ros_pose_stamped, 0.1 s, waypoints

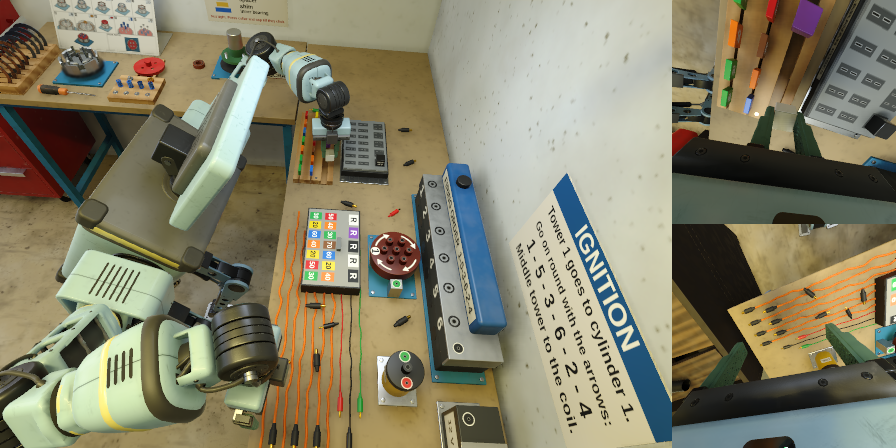R 440 -373 269, 0 0 -100, 0 100 0, 110. L 425 363 91, 0 0 -100, 97 26 1, 27. Base. Camera 543 -495 912, -5 58 -81, 98 17 6
right_pose: {position: {x: 0.4401, y: -0.3726, z: 0.2685}, orientation: {x: 0.000, y: -1.000, z: 0.000, w: 0.000}}
right_gripper: {position: 0.1100}
left_pose: {position: {x: 0.4247, y: 0.3627, z: 0.0909}, orientation: {x: 0.608, y: 0.794, z: 0.002, w: 0.001}}
left_gripper: {position: 0.0267}
base: {forward: 0.0000, left: 0.0000, turn_left: 0.000}

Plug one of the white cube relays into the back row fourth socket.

right_pose: {position: {x: 0.4404, y: -0.3725, z: 0.2683}, orientation: {x: 0.000, y: -1.000, z: 0.000, w: 0.000}}
left_pose: {position: {x: 0.5032, y: 0.4067, z: 0.1074}, orientation: {x: 0.291, y: 0.957, z: 0.001, w: 0.003}}
left_gripper: {position: 0.0000}
base: {forward: 0.0002, left: -0.0001, turn_left: 0.000}
